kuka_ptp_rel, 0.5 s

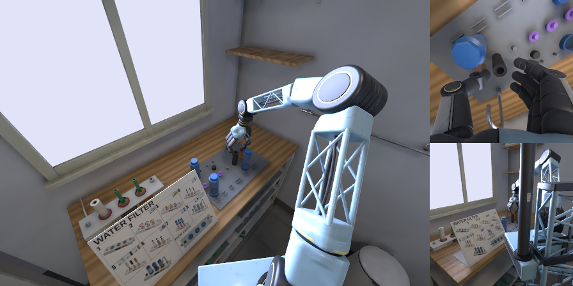R joints 33 42 42 95 -23 55 -80, 756 -15 966, -1 14 -99, -10 99 14, 46, tips 0 -36 176, 30 33 178, 0 33 178, -30 33 178. Torso joints 475. Base. Camera 24 195 1637, 76 -8 -64, -10 -99 0

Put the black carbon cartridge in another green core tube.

PTP_REL {A1 -0.90, A2 1.98, A3 -1.47, A4 0.92, A5 -1.29, A6 -2.89, A7 0.61}
GRIP(46.3)
